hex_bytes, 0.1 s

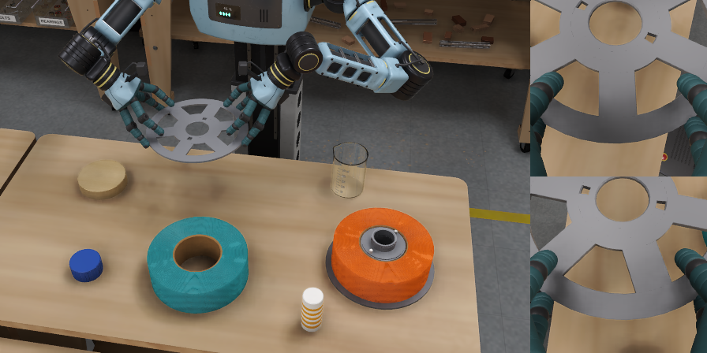R -248 905 1164, 67 73 -8, -12 0 -99, 87, tips 19 -54 132, 19 50 133, -19 70 129, -19 -63 131. L -71 905 1164, -67 74 -9, -12 1 99, 84, tips 19 51 132, 19 -49 133, -19 -68 129, -19 63 130. Base. Camera 1089, 0 68 73, 100 1 0

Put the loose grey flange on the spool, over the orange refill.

80080080080080080038B8008008008008008008008008008008008008008008008008008003E88008008008008008008008008008008008007FF9817B4
